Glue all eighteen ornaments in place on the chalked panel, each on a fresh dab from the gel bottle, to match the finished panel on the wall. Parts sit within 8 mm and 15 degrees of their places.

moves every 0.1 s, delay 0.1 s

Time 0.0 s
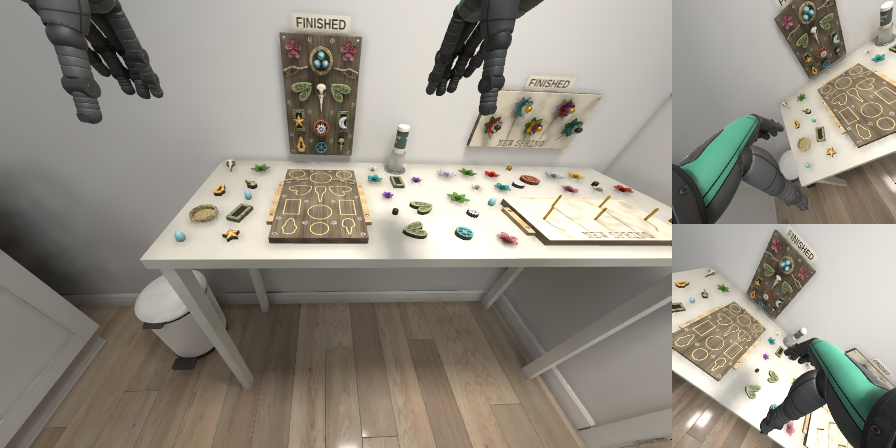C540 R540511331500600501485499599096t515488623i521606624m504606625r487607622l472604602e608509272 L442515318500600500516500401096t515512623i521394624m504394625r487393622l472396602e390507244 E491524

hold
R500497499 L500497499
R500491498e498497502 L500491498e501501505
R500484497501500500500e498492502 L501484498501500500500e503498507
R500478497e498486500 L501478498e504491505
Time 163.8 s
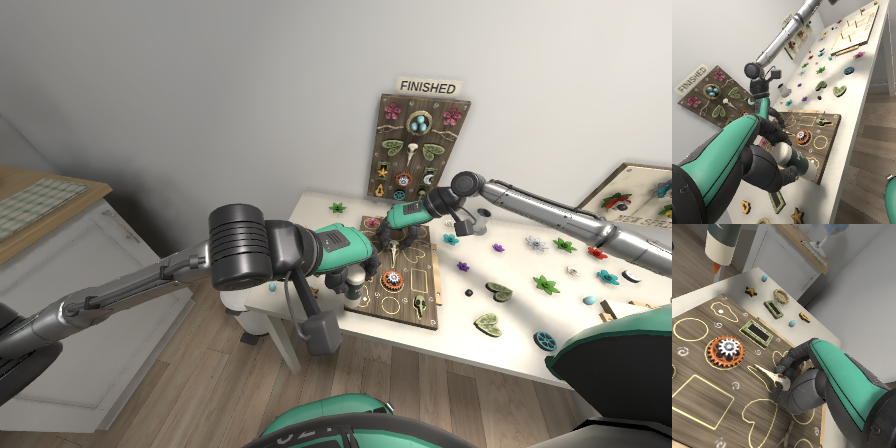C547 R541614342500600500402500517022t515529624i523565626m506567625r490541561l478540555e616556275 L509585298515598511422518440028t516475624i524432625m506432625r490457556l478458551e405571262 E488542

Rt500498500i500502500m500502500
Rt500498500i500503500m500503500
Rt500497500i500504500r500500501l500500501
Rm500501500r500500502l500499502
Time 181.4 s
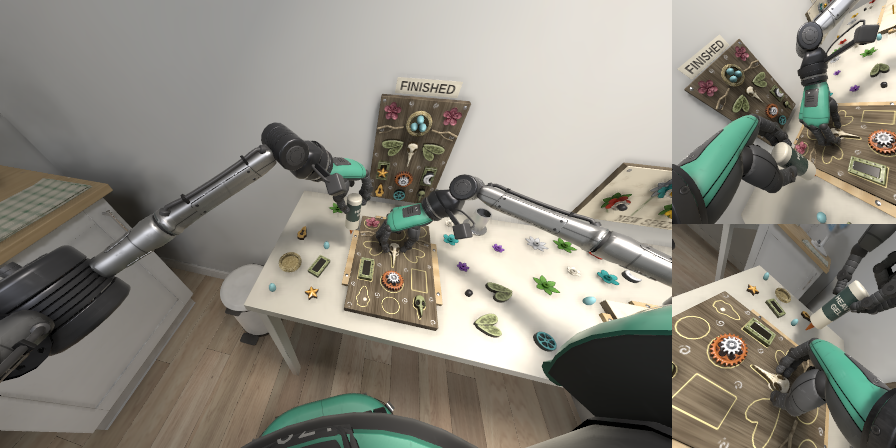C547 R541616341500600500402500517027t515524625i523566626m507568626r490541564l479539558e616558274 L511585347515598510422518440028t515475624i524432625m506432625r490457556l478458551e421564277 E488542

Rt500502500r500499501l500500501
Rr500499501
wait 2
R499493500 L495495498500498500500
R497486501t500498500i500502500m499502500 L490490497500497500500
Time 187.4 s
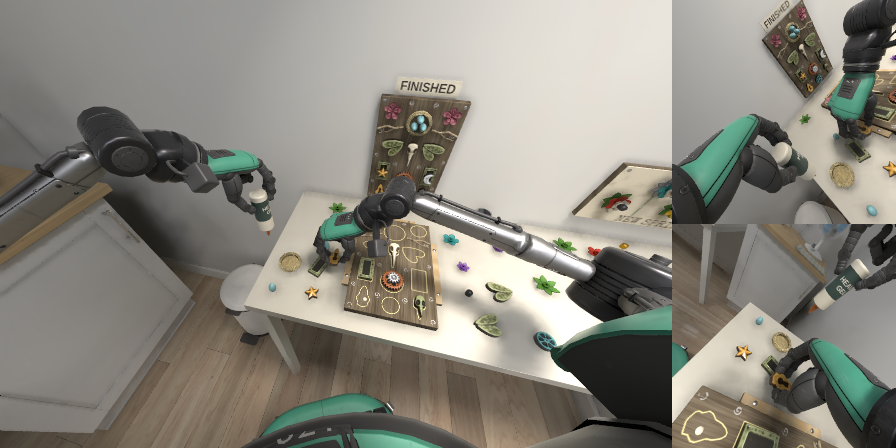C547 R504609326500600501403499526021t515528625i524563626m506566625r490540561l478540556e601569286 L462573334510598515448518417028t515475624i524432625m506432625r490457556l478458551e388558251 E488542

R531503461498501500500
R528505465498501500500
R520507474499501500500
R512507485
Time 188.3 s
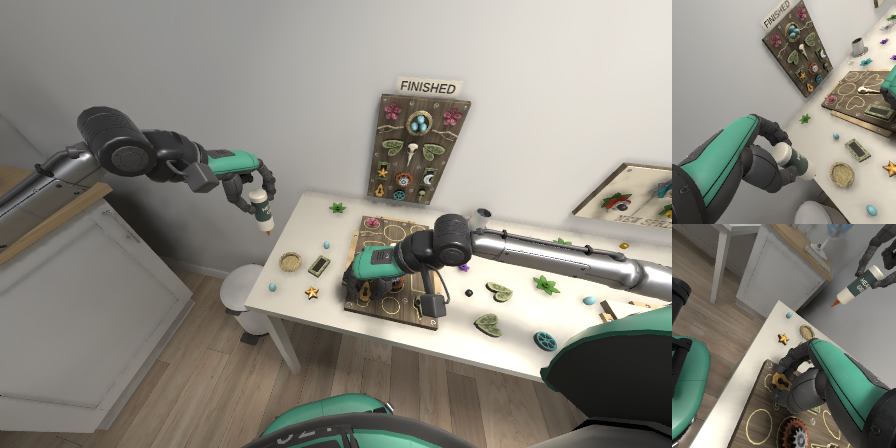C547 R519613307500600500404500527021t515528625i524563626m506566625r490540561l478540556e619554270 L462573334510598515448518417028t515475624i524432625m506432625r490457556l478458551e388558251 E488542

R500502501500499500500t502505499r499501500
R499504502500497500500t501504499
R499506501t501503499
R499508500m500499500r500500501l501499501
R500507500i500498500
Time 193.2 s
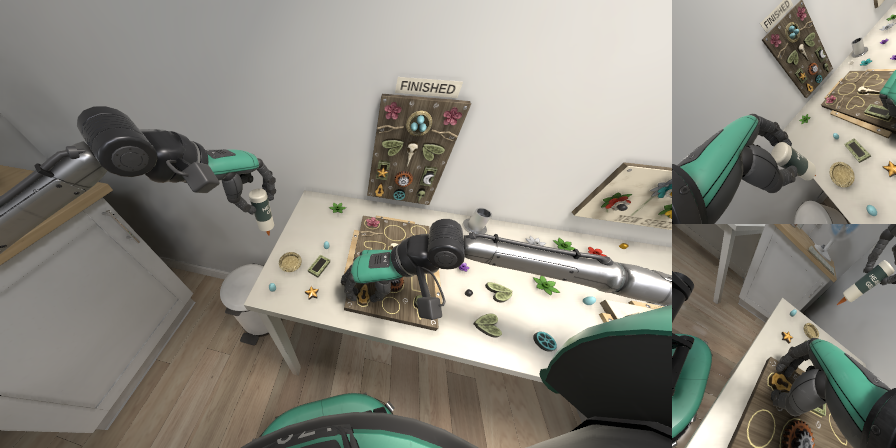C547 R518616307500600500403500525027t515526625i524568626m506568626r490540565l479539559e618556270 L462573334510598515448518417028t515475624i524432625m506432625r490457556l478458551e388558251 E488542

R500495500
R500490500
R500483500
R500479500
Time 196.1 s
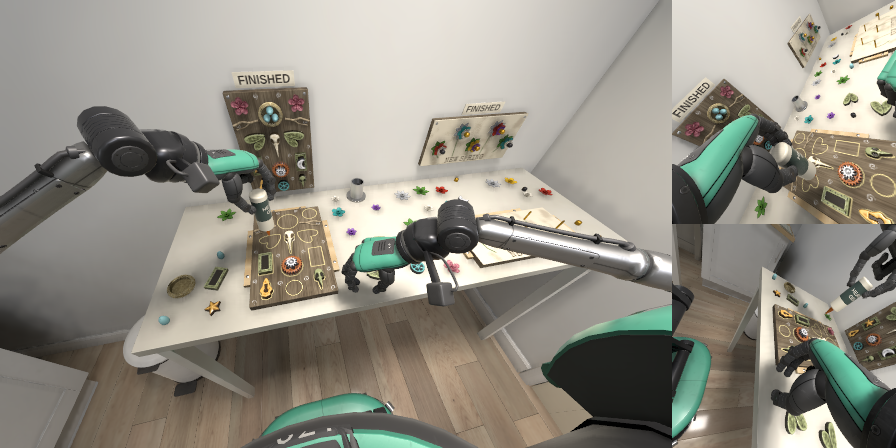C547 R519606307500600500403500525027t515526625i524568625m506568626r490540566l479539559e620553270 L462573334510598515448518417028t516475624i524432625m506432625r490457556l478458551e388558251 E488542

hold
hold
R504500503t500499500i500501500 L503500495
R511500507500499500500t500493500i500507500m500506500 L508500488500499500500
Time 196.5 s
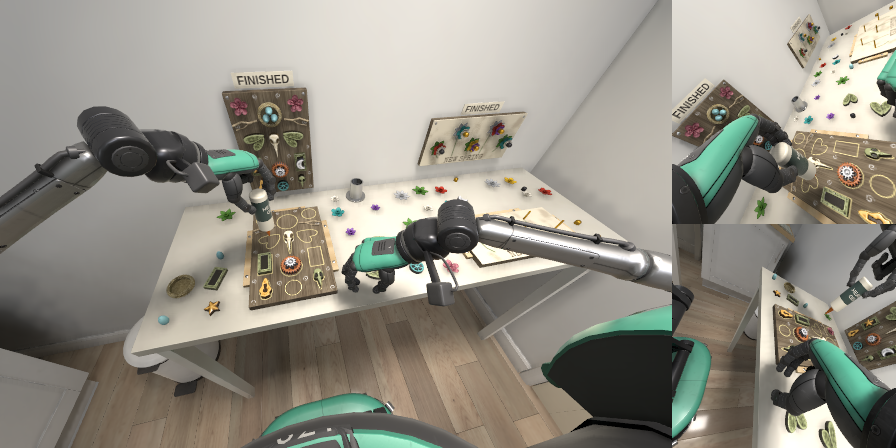C547 R519606308500600500403500525027t515526625i524568625m506568626r490540566l479539559e620552270 L462573334510598515448518417028t516475624i524432625m506432625r490457556l478458551e388558251 E488542

R522499513500498500500t500491500i500508500m500508500 L515501477500498500500
R531500518500498500500 L520504469500498500500
R537501522500497500500 L523512466500497500500
R540502524500497500500 L522522466500496500500
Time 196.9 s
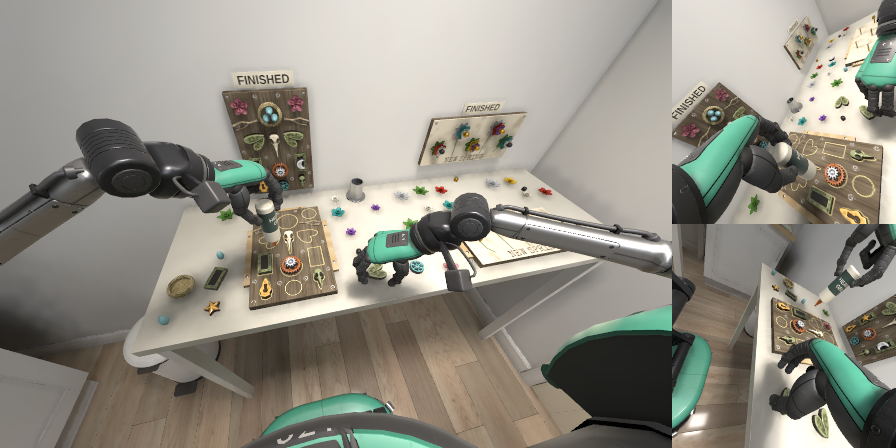C547 R527606313500600500403500523042t515518625i524575625m506576626r490540566l479539559e622546267 L468574326510598515450518416028t516475624i524432625m506432625r490457556l478458551e387560249 E488542

R540506525500497500500 L518531473500497500500t499491498
R539510524500496500500 L512536481499498500500
R535514522500496500500 L507530489499498500500
R530517519500497500500 L504521494
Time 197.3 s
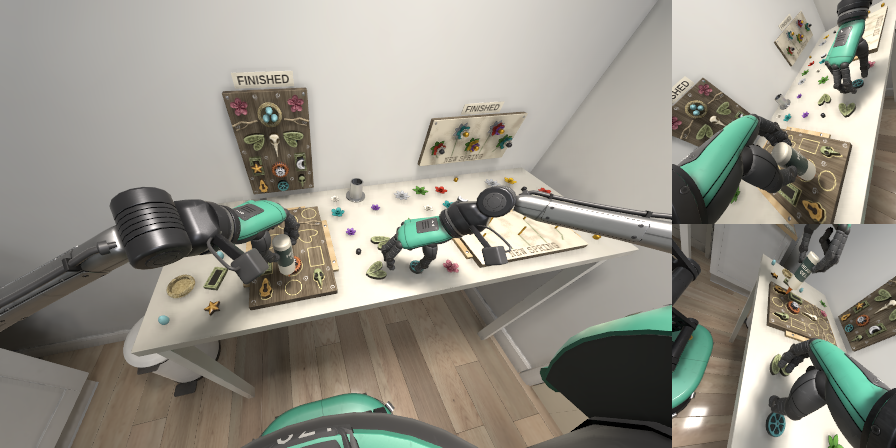C547 R545609324500600500402500518044t515517625i524576625m506576626r490540566l479539559e624540264 L476587314509598516454518413028t515475624i524432625m506432625r490457556l478458551e388566245 E488542

R521515513500498500500 L502514497
R512510507 L501509499
R505505502 L500504500
L500500500
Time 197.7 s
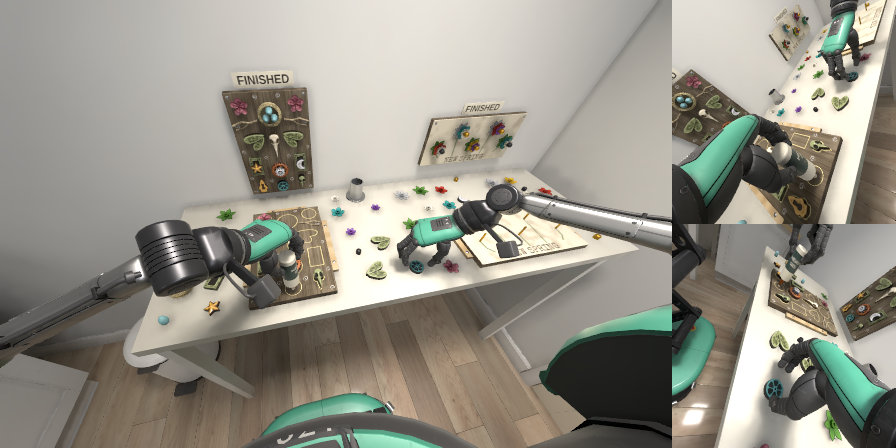C547 R554615330500600499401500515044t515517625i524576625m506576626r490540566l479539559e624541264 L477594312509598515455518413028t515475624i524432625m506432625r490457556l478458551e389569243 E488542

L499494500
L499487503
L497481514
L495479526
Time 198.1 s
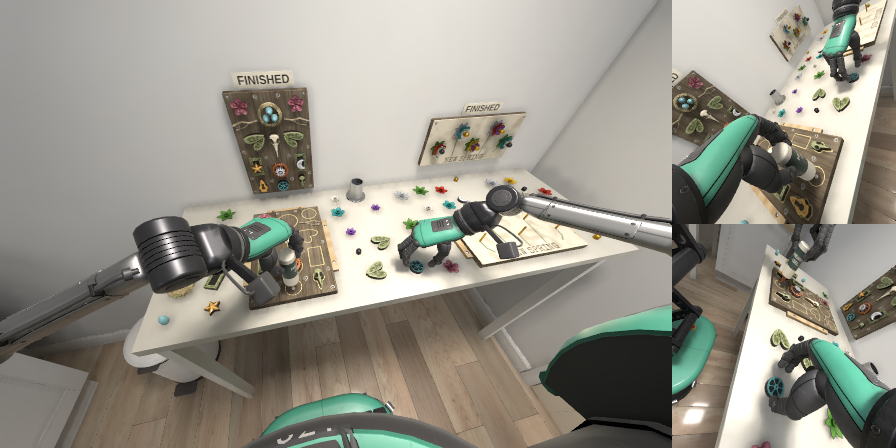C547 R555616330500600500401500515044t515517625i524576625m506576626r490540566l479539559e624542264 L477591314509598515455518413028t515475624i524432625m506432625r490457556l478458551e389567245 E488542

L492485538e506491519
L490494546501500500500t501491498e508493519
L490501549
L490504549
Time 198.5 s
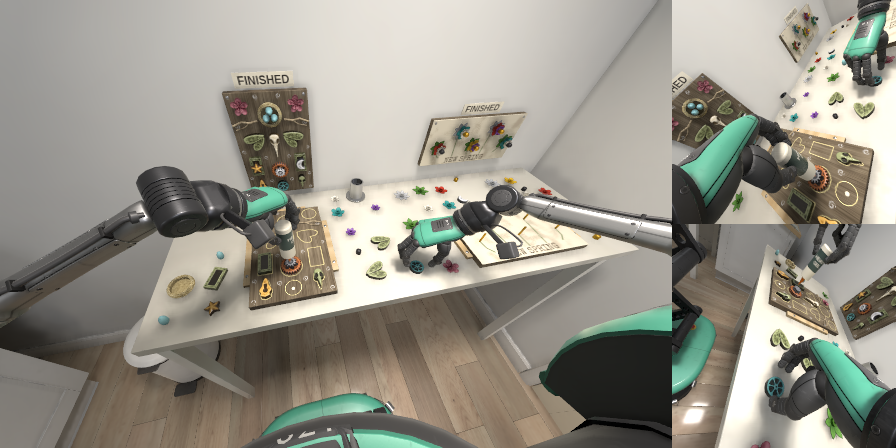C547 R555616330500600500401500515044t515517625i524576625m506576626r490540566l479539559e624542264 L473586331509598516455518413028t515475624i524432625m506432625r490457556l478458551e393565254 E488542

L489506549
L489507549
L490508547501499500500
L491507544
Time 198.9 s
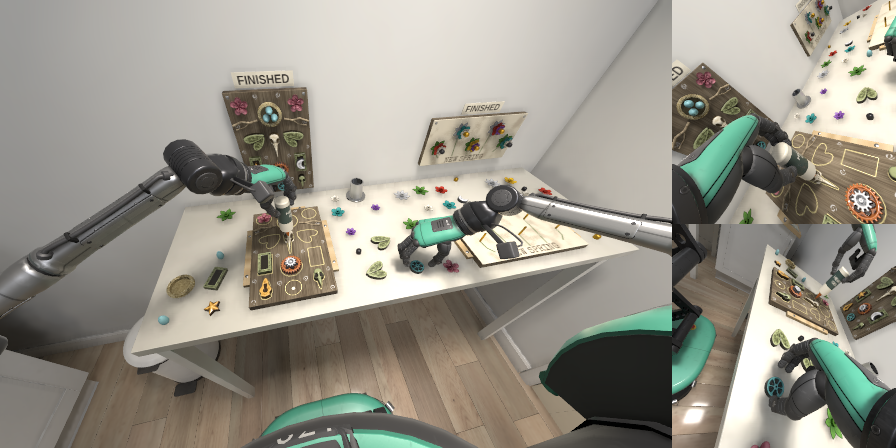C547 R555616330500600500401500515044t515517625i524576625m506576626r490540566l479539559e624541264 L469588350509598515454518413028t515475624i524432625m506432625r490457556l478458551e398565260 E488542

L493508534
L495509523
L497510512
L498508504
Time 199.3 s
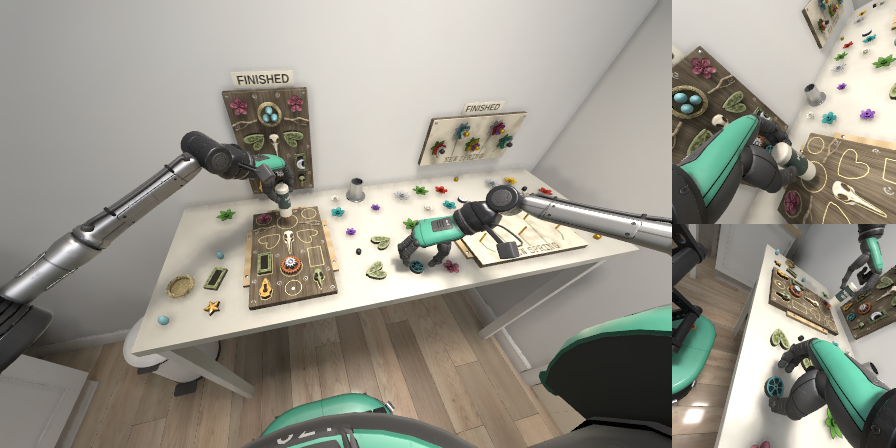C547 R555616330500600500401500515044t515517625i524576625m506576626r490540566l479539559e624541264 L466592365509598515455518413028t515475624i524432625m506432625r490457556l478458551e404564267 E488542

L499504501
hold
L500494500
L500488499
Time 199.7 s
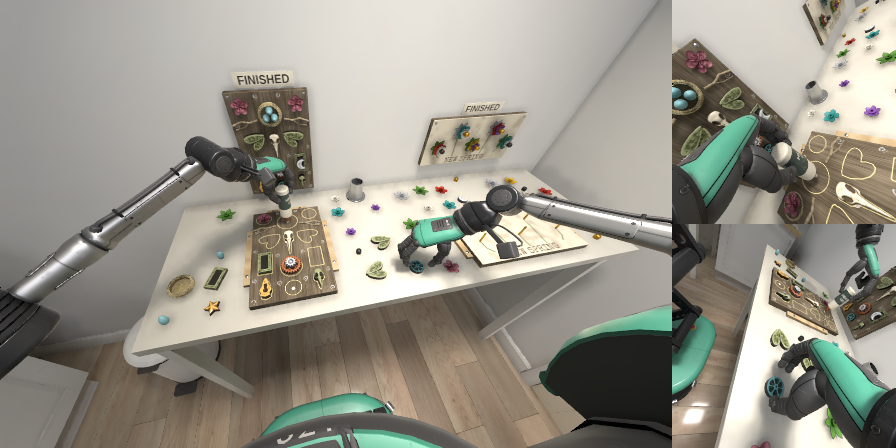C547 R555616330500600500401500515044t515517625i524576625m506576626r490540566l479539559e624541264 L465594366509598516455518413028t515475624i524432625m506432625r490457556l478458551e405565267 E488542

L500485499
L500487500
L500492500
hold
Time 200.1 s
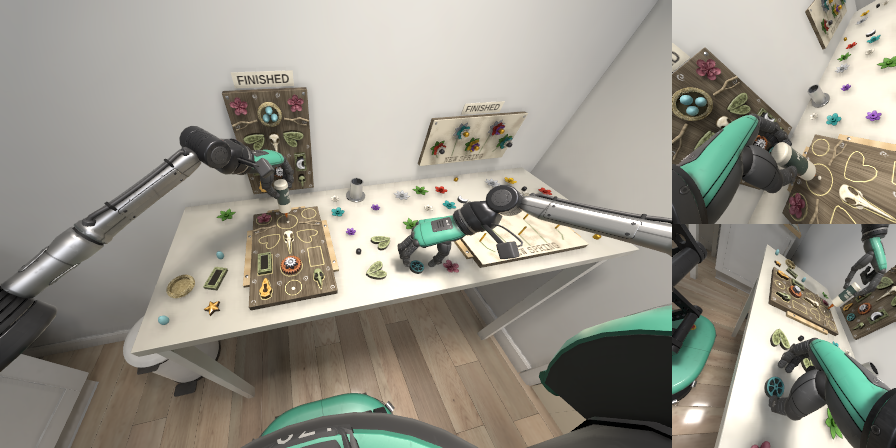C547 R555616330500600500401500515044t515517625i524576625m506576626r490540566l479539559e624541264 L465589366509598516455518413028t515475624i524432625m506432625r490457556l478458551e405563268 E488542

hold
R501502501500502500500 L500499500
R502504503500504500500 Le498496501
R502509502
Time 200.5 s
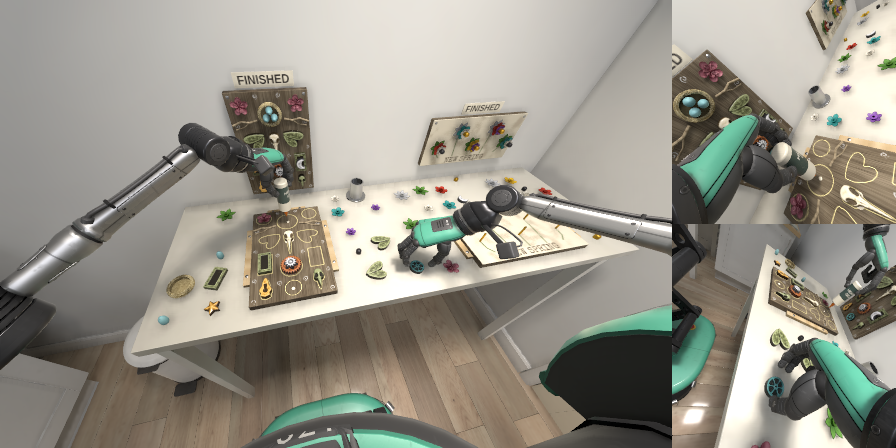C547 R555616330500600500401500516044t515517625i524576625m506576626r490540566l479539559e624541264 L465588366509598516455518413028t515475624i524432625m506432625r490457556l478458551e405563268 E488542

R500512500500501500500
R500511500
R500507500
R500503499
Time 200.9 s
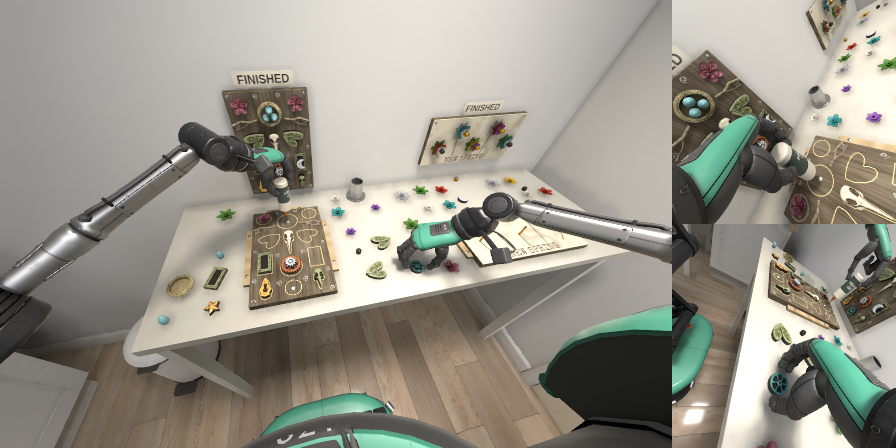C547 R555620331500600500402500518044t515517625i524576625m506576626r490540566l479539559e624543265 L465588366509598516455518413028t515475624i524432625m506432625r490457556l478458551e404562268 E488542

hold
hold
R500500500t500504500i500498500m500497500
Rt500510500i500492500m500491500
Rt500513500i500489500m500488500
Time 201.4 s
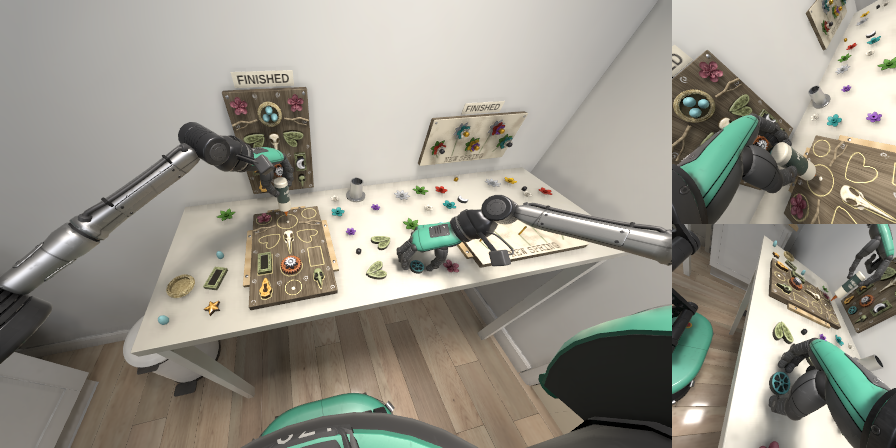C547 R555621330500600500402500518040t515519625i524575625m506575625r490540566l479539559e624544265 L465588366509598516455518413028t515475624i524432625m506432625r490457556l478458551e404562268 E488542

Rt500508500m500492500
Rt501504499i499501500m500499499r500501499l500500499
Rr500500497l500500498
Rl500500497
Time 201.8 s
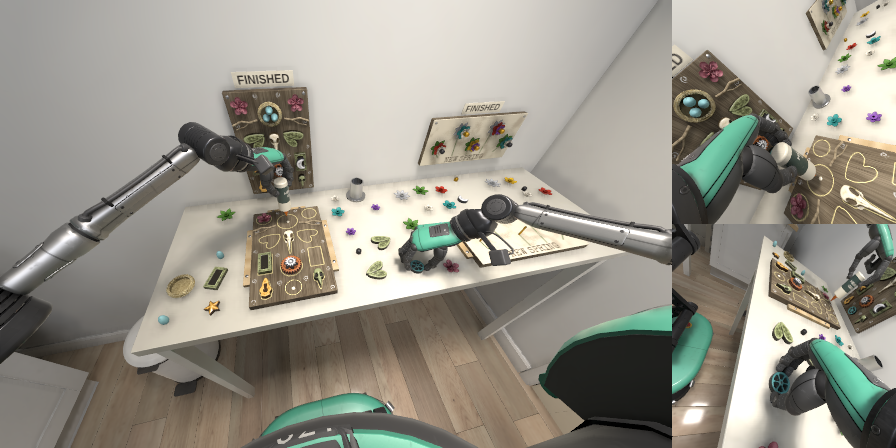C547 R555621331500600500402500518031t515523625i524568626m506569626r490540566l479539559e624544265 L465588366509598516455518413028t515475624i524432625m506432625r490457556l478458551e404562268 E488542

Rr500500497 Lt502491498
Rt500505499i500497500m500496499l500501498
hold
Rr500501498
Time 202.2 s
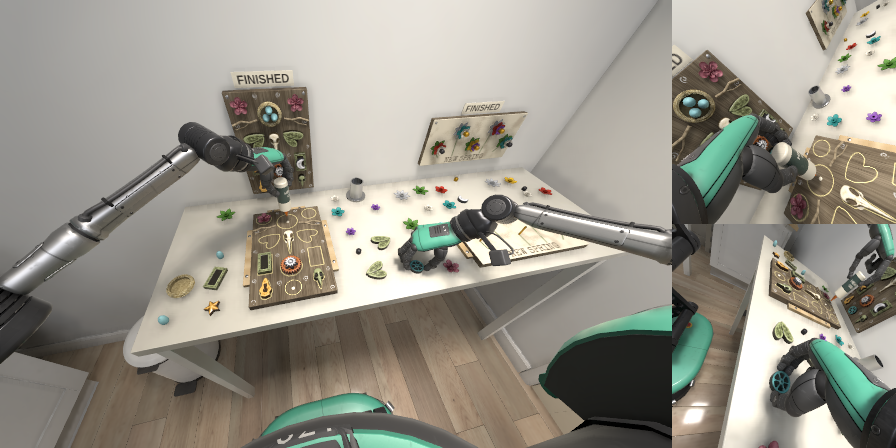C547 R555621330500600500402500518031t515524625i523570626m506570625r490540562l478540556e624544265 L465588366509598516455518413028t516475624i524432625m506432625r490457556l478458551e404562268 E488542

hold
hold
R500493500
R498484499
R489475497
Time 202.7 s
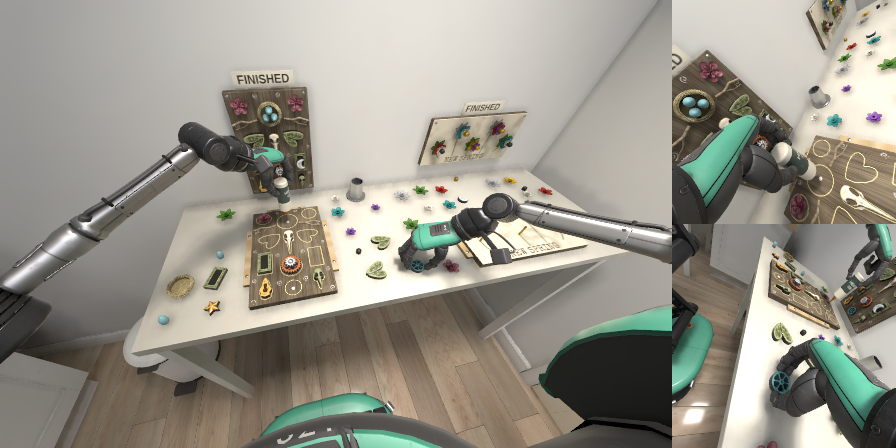C547 R555619330500600500402500518031t515524625i524569626m506570625r490541560l478540555e624543265 L465588366509598516455518413028t516475624i524432625m506432625r490457556l478458551e404562268 E488542

R477471495500499500500 L500499499
R462478492500498500500
R452489489500498500500 Lt500491498
R448496489500498500500
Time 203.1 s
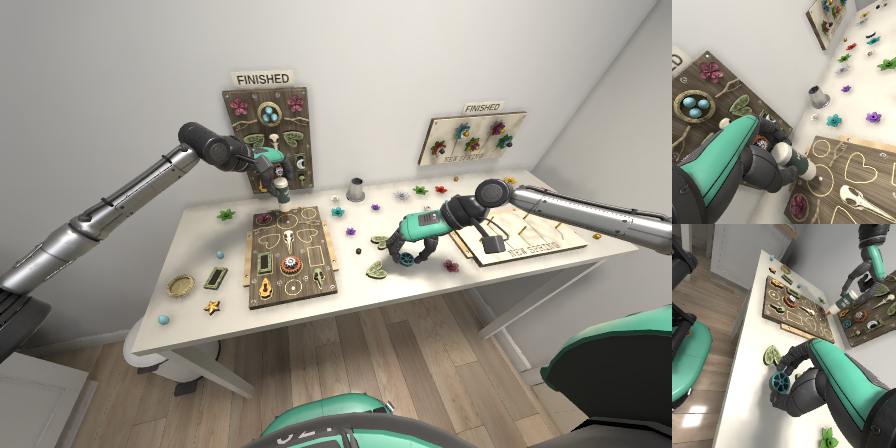C547 R543609328500600500401500517031t515524625i524569626m506570625r490541560l478540555e623544266 L465588366509598516455518413028t516475624i524432625m506432625r490457556l478458551e404562268 E488542

R447498489500498500500e482531522
R447499488500498500500
R447499489501498500500t499505499i500499499
R447499488500498501500
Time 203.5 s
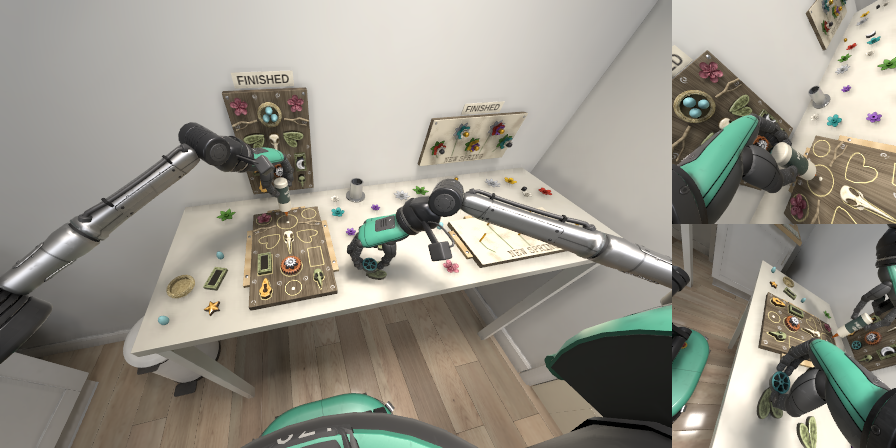C547 R519609323500600500401501514031t515524625i524569626m506570625r490541560l478540555e615557275 L465588366509598516455518413028t516475624i524432625m506432625r490457556l478458551e404562268 E488542

R447499488500498501500
R448500489501498500500
R448500489501498500500
R450501489
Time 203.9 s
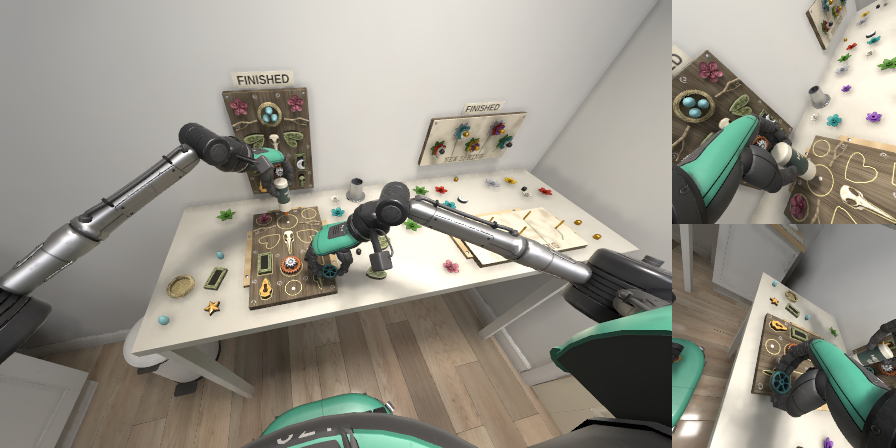C547 R496609318500600500401500511031t514524625i524569625m506570625r490541560l478540555e600570286 L465588366509598516455518413028t516475624i524432625m506432625r490457556l478458551e404562268 E488542

R454504490500498501500
R467506493
R481506496
R492504497 Lt499491498
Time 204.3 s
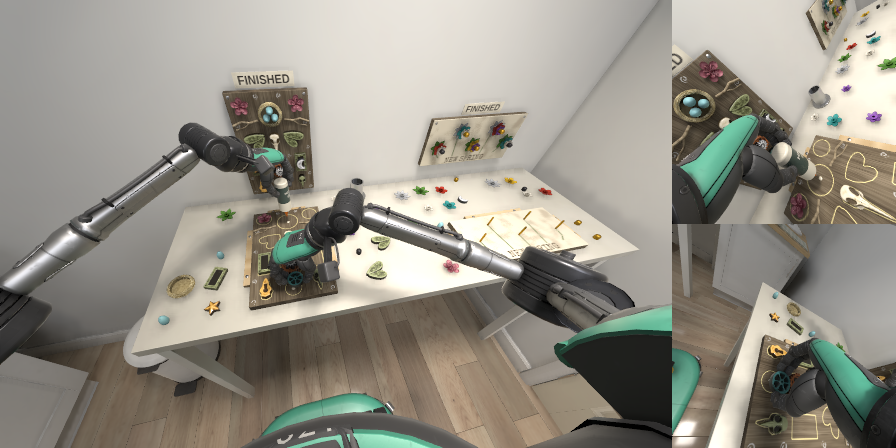C547 R478611314500600500400500508031t514524625i524569625m506570625r490541560l478540555e582578292 L465588366509598516455518413028t516475624i524432625m506432625r490457556l478458551e405562268 E488542

hold
hold
hold
hold
R501501500500501500500
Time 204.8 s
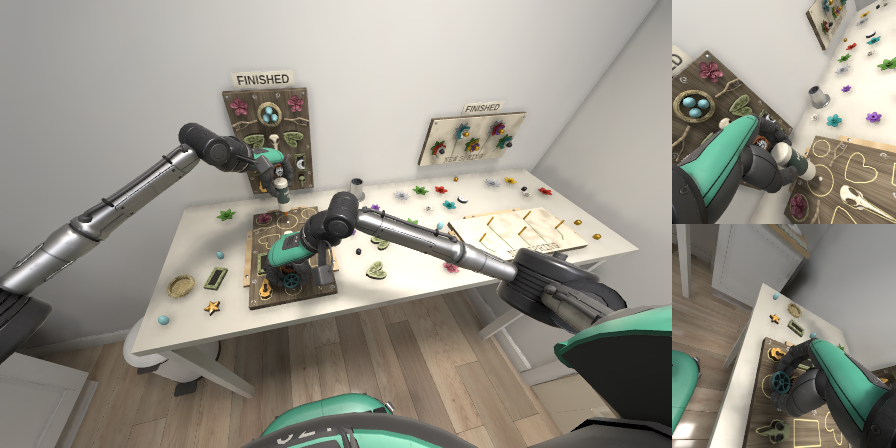C547 R477612313500600500400500509031t514524625i524569625m506570625r490541560l478540555e582578292 L465588366509598516455518413028t515475624i524432625m506432625r490457556l478458551e404562268 E488542

R501504499500502500500
R501508499
R501510499
R500508500
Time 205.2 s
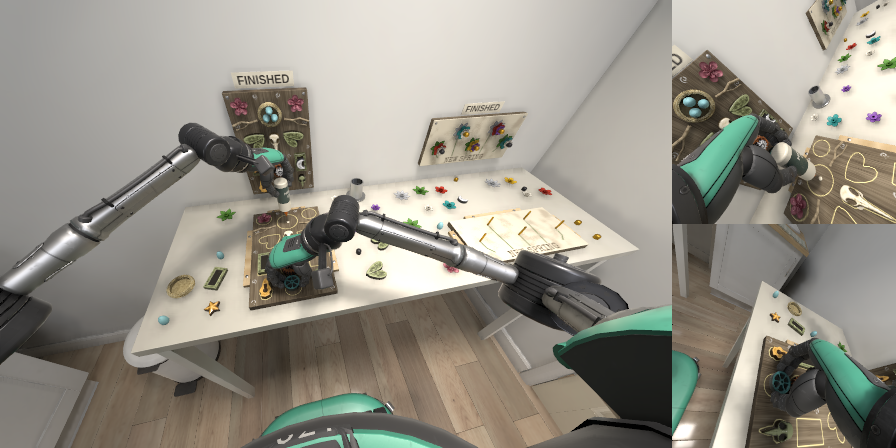C547 R478614313500600500401500510031t514524625i524569625m506570625r490541560l478540555e582579291 L465588366509598516455518413028t515475624i524432625m506432625r490457556l478458551e404562268 E488542

R500505500t500504499i500499500m500497499
Rt500501500m500499500
R500501500t500499500i500501500m500501500
Rt500499500i500502500m500502500
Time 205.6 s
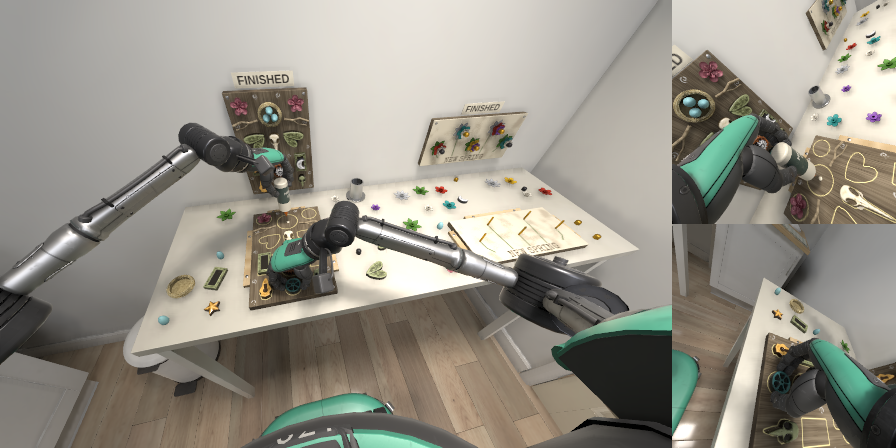C547 R478616313500600500401500510031t514523624i524569625m506570625r490541560l478540555e583579291 L465588366509598516455518413028t515475624i524432625m506432625r490457556l478458551e404562268 E488542

Rt500498500i500503500m500502500
Rt500498500i500503500m500503500
Rt500498500m500502500r500500502l500500501
Rr500499503l500499503
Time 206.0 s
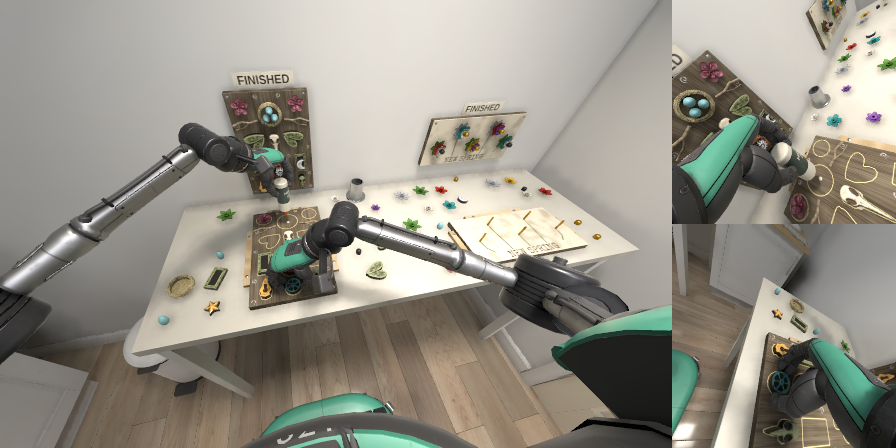C547 R478617313500600500401500510037t514521625i524573625m506573626r490541561l478540555e583579291 L465588366509598516455518413028t515475624i524432625m506432625r490457556l478458551e404562268 E488542

Rt501499500r500499504
Rr500500502l501499503
Rr500500502
hold
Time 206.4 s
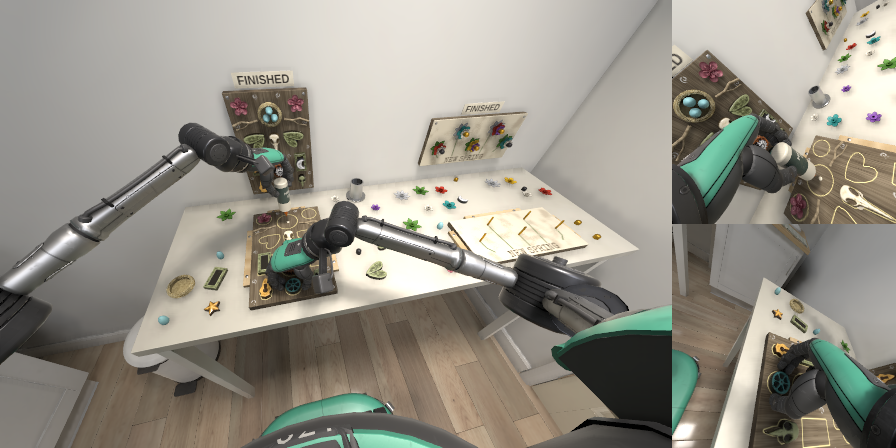C547 R478617313500600500401500510038t515520625i524573625m506574626r490540565l479539559e583579291 L465588366509598516455518413028t515475624i524432625m506432625r490457556l478458551e404562268 E488542

Rr500500501
R500499499r500500501 L499499499
R500494500 L496497497t501491498
R500488502t500503500i500498501m500497500 L491495493
R497481511500498500500t500504499i500499500m500498499 L482493485
R494478522500495500500t500506499i500498500m500497499r500500498l500500498 L473492479
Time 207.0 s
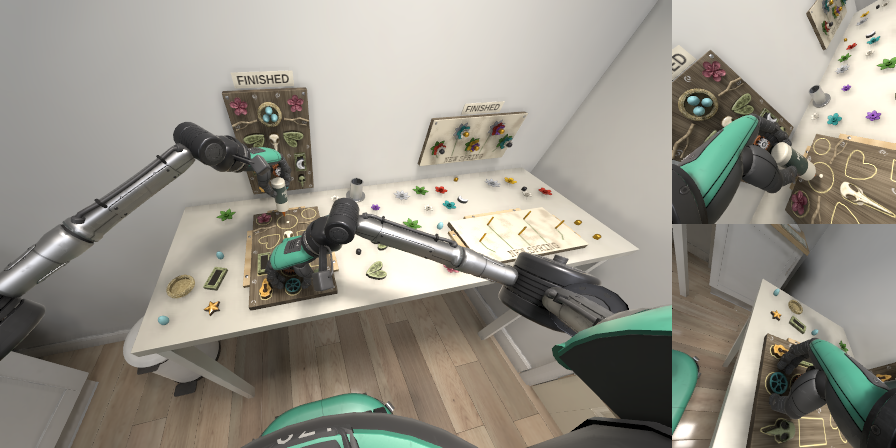C547 R478614314500600500401500510037t515520625i524573625m506573626r490540566l479539559e582579291 L463587365509598516455518413028t515475624i524432625m506432625r490457556l478458551e402562266 E488542

R491485535500491499500t500501500i500498500m500499500r499500500l500500501 L466494474
R489493544500489500500t500502500i500497500m500498500r500500499l500500499 L463495472
R489498548500489501500t500499501i500499500m500499501r500500501l500500501 L465498473
R489500547501489500500t500499500 L469498477
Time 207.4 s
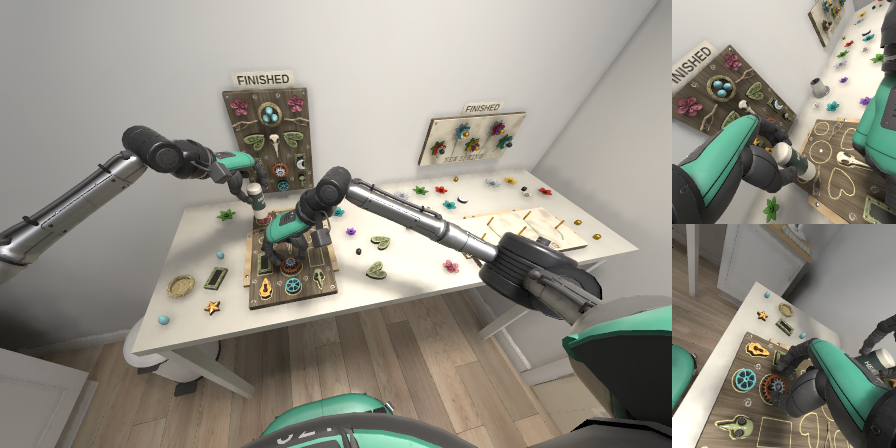C547 R474608331500600499400500496030t515524624i524570625m506570625r490540565l479539559e570573300 L448585352508598517455519413028t515475624i524432625m506432625r490457556l478458551e389561251 E488542

R490504544501490500500 L478499483
R492508539501491500500 L486500489
R495509527501493501500 L493500495
R497508515501496501500
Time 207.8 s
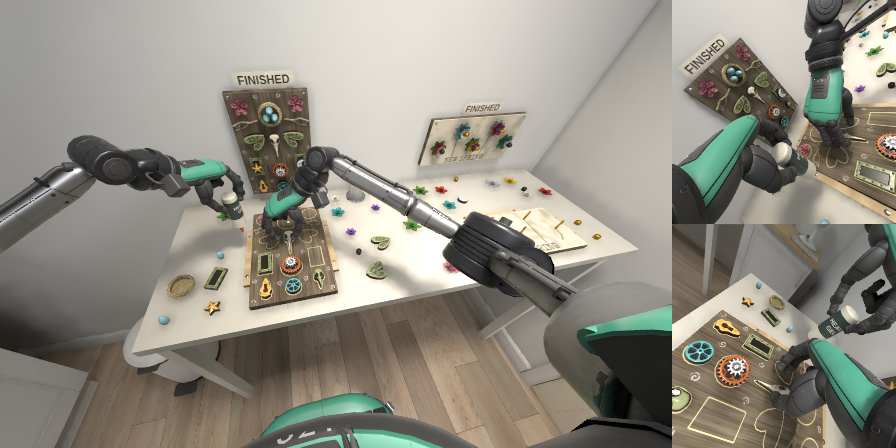C547 R470610347500600499402500483031t515523624i524570625m506570626r490540566l478539560e559570304 L439585346509598517455519413028t515475624i524432625m506432625r490457556l478458551e385559245 E488542

R499505507
hold
hold
R501500500500500499500
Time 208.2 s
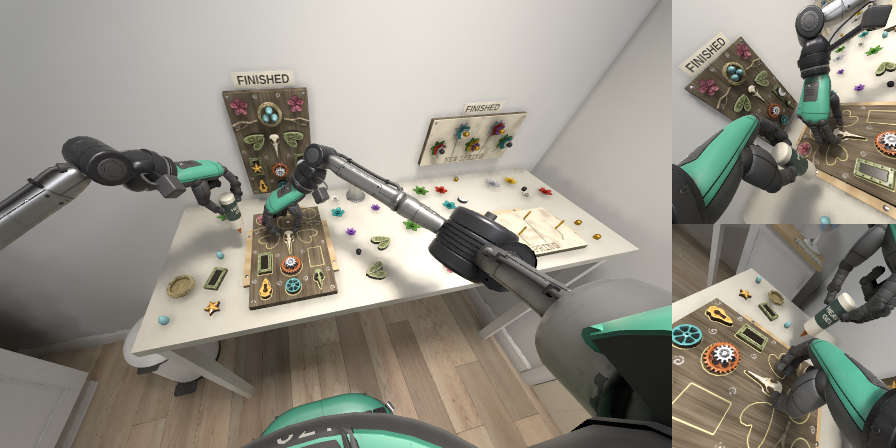C547 R469612351500600500402500479031t515523624i524570625m506570626r490540566l478539560e554569305 L439585346509598516455518413028t515475624i524432625m506432625r490457556l478458551e385559244 E488542

hold
hold
hold
R501500499
R502502498500499500500
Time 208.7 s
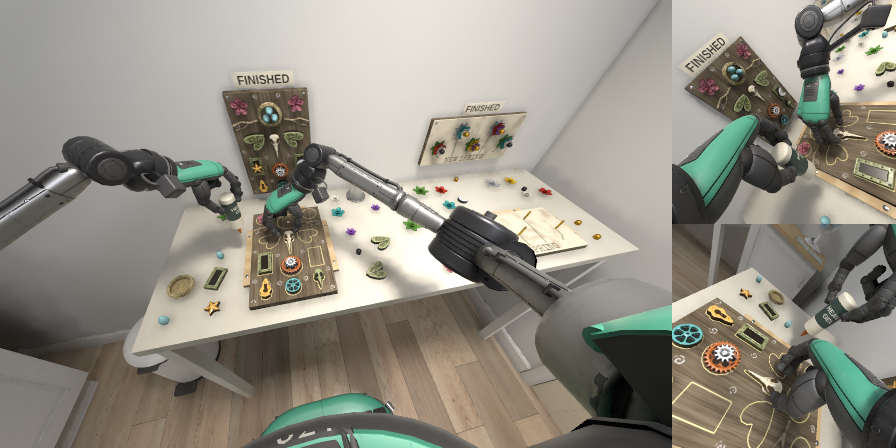C547 R469612351500600500402500479031t515523624i524570625m506570626r490540566l478539560e554568305 L439585346509598516455518413028t515475624i524432625m506432625r490457556l478458551e385559244 E488542

R502504498
R501505499
R501506500
R500506500
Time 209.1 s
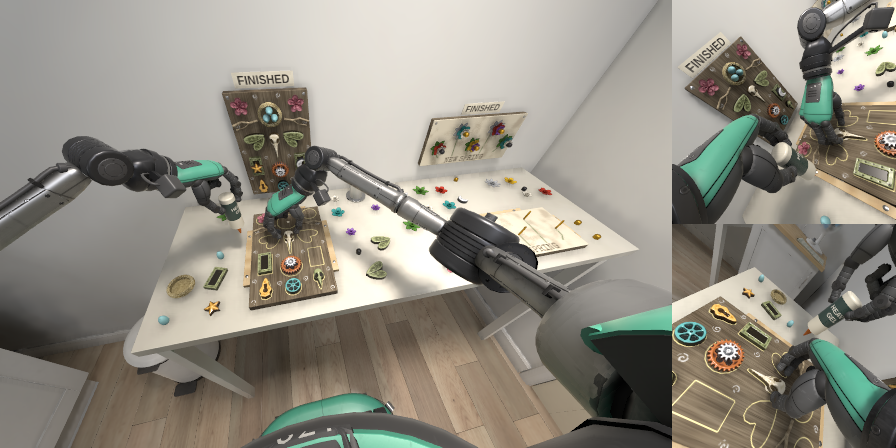C547 R469613350500600500402500478031t515523624i524570625m506570626r490540566l478539560e555569304 L439585346509598516455518413028t515475624i524432625m506432625r490457556l478458551e385559244 E488542

R500505500
R500505499
R500505499
R500505500
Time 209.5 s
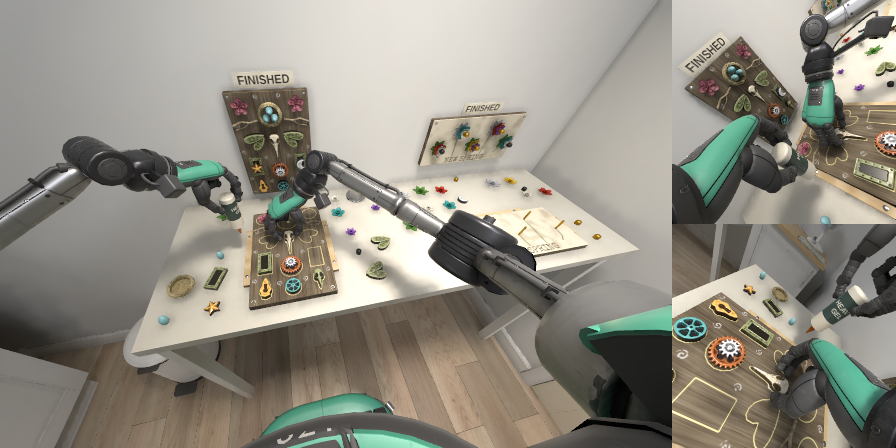C547 R470616350501600500402500478031t515523624i524570625m506570626r490540566l478539560e554570304 L439585346509598516455518413028t515475624i524432625m506432625r490457556l478458551e385559244 E488542

R500505500
R501499500m500501500
R501499500
hold
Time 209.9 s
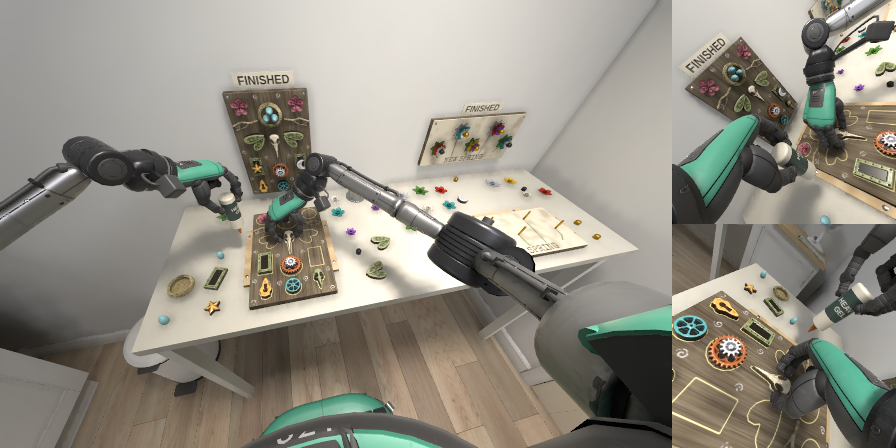C547 R470617350500600500403500478031t515523624i524570625m506570625r490540566l478539560e554570304 L439585346509598516455518413028t515475624i524432625m506432625r490457556l478458551e385559244 E488542

hold
hold
hold
Rt500503500i500496500m500496500
Rt500509500i500490500m500490500
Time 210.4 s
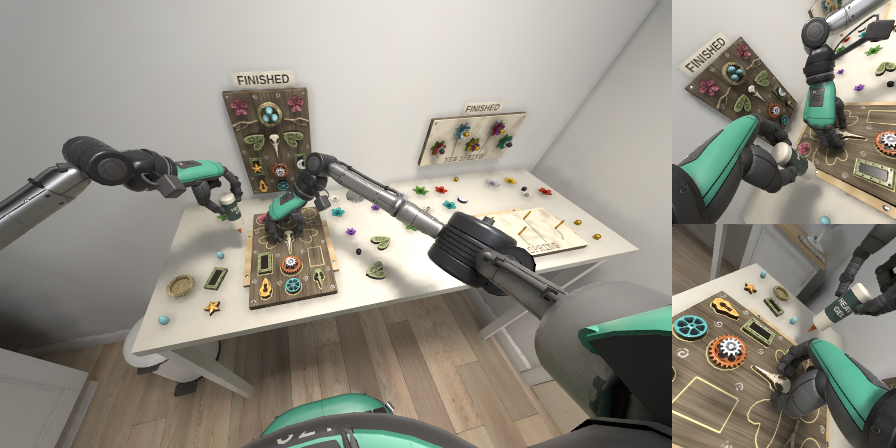C547 R470617350501600500402500478032t515523624i524570625m506570625r490540566l478539560e554570304 L439585346509598516455518413028t515475624i524432625m506432625r490457556l478458551e385559244 E488542

Rt500511500i500488500m500488500
Rt500505501i500494500m500494500
Rt500502499i499499499m500498498
Rt501505498i499499499m500497498r500501498l501500498
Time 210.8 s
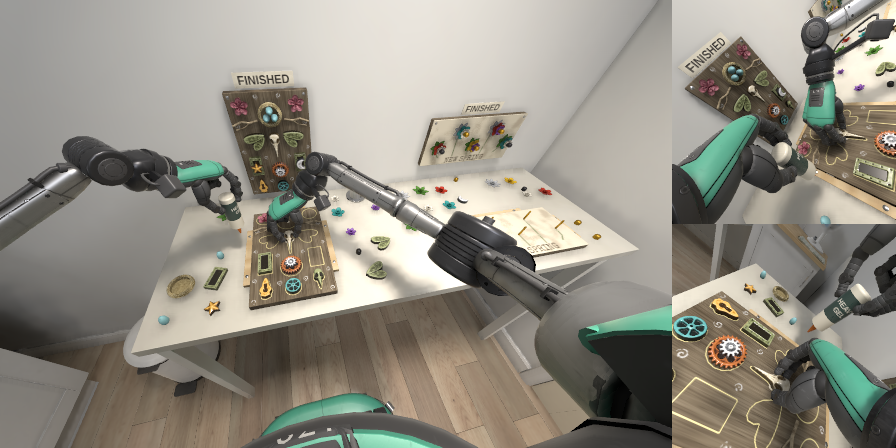C547 R470617350500600500402500478020t515527626i524561626m507563627r490540566l478539560e554570304 L439585346509598516455518413028t515475624i524432625m506432625r490457556l478458551e385559244 E488542

Rr500500497
Rr500500497l501500497
Rt500505499r500500497
hold
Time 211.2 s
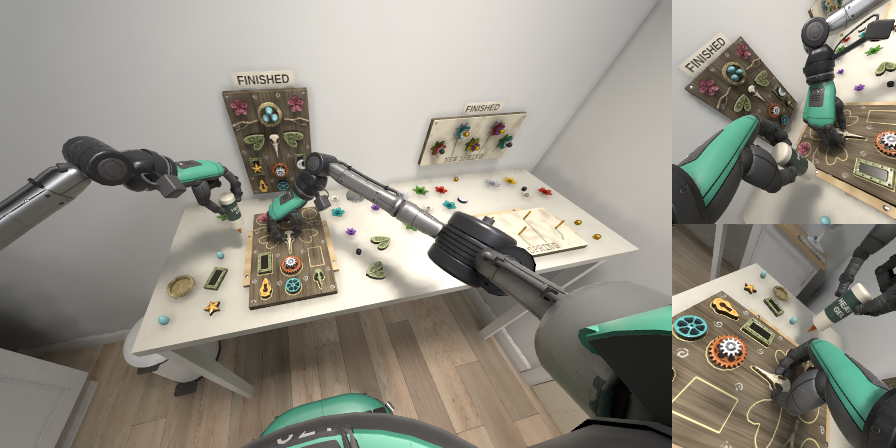C547 R470617350501600500403500478020t515527624i524562626m507564626r490540562l479539557e554570304 L439585346509598516455518413028t515475624i524432625m506432625r490457556l478458551e385559244 E488542

Rr500501498l500501499
hold
hold
hold
R500499500
hold
R500498500
hold
R500498500
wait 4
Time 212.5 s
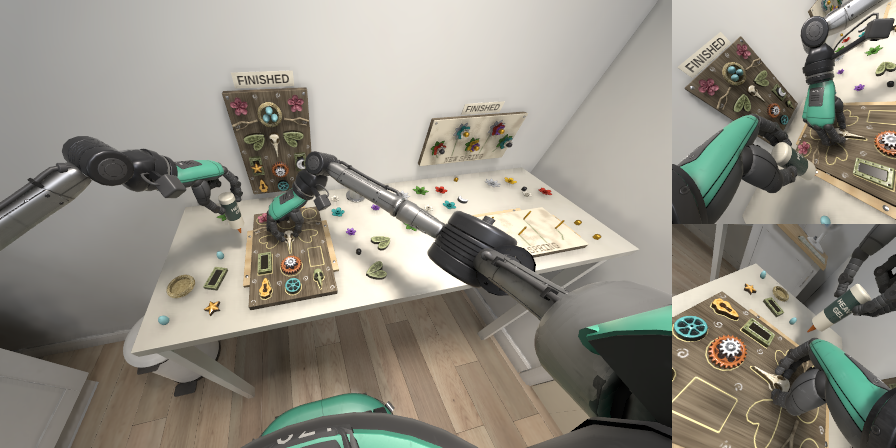C547 R470616350501600500402500478020t515527624i524562626m507564626r490541561l479540555e554570304 L439585346509598516455518413028t515475624i524432625m506432625r490457556l478458551e385559244 E488542

hold
Rt500502499m500498499
Rt500499500i500501500m500501500
hold
Rt500498500i500502500m500502500
Rt500498500i500503500m500502500
Rt500497500i500504500m500504500
Ri500506500m500504500r500500502l500500502
Rt501500500i500504500
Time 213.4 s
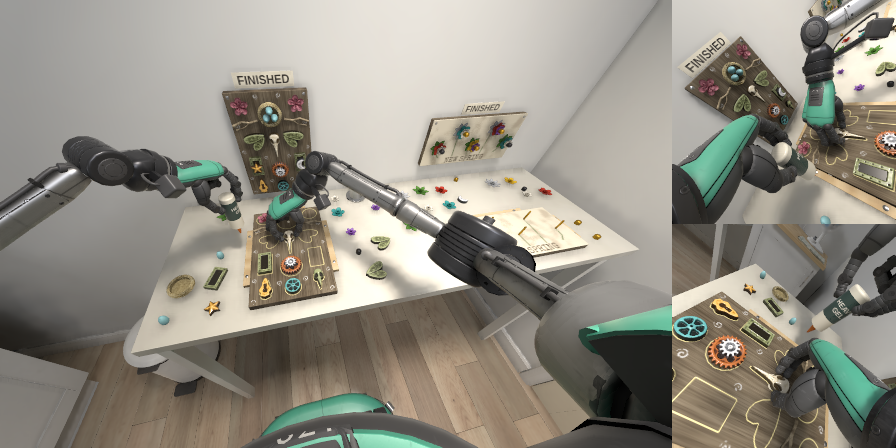C547 R470616350500600500402500478027t515524624i524565626m507567626r490541561l479540555e554570304 L439585346509598516455518413028t515475624i524432625m506432625r490457556l478458551e385559244 E488542

Rt500501500r500500502
Rm499500499r500500502l500500502
Rr500500502
Rr500500502
Rl500499501
Rr500499501
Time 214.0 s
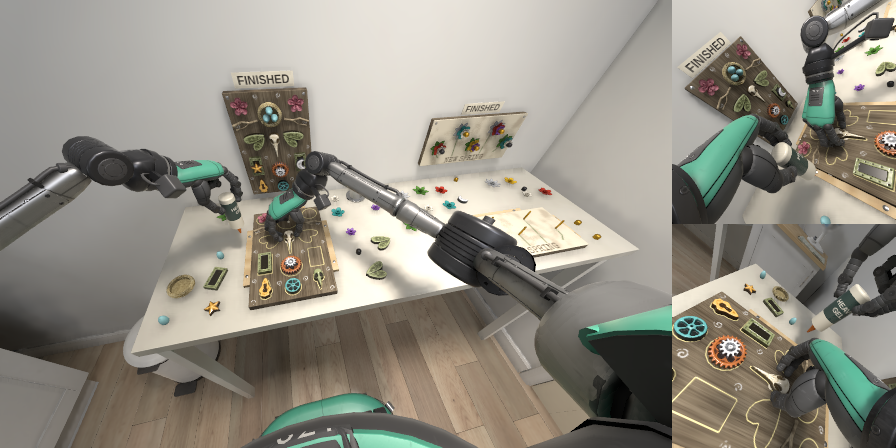C547 R470616350501600500402500478030t515524624i524569626m506569625r490541566l478539559e554570304 L439585346509598516455518413028t515475624i524432625m506432625r490457556l478458551e385559244 E488542

hold
R500496499
R500490499
R499483492t500499500i500501500m500501500
R498479480
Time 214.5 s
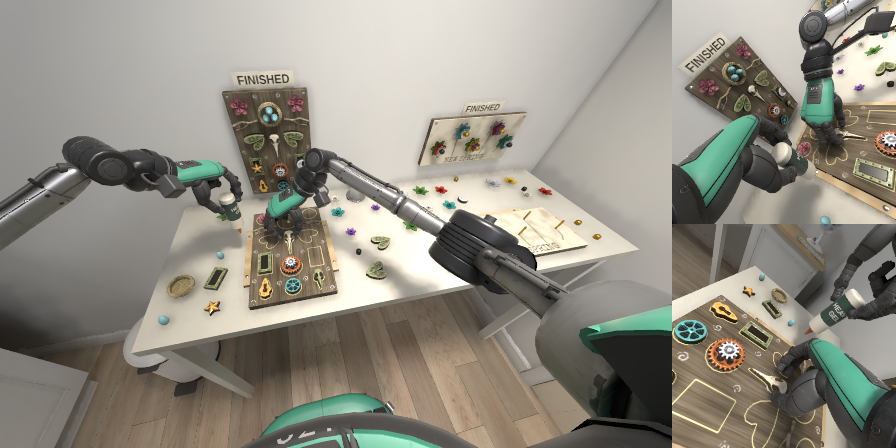C547 R469613350500600500402500478030t515524624i524569626m506569625r490540566l478539560e555570304 L439585346509598516455518413028t515475624i524432625m506432625r490457556l478458551e385559244 E488542

R496482467500499500500
R494490456
R492497450
R492500449
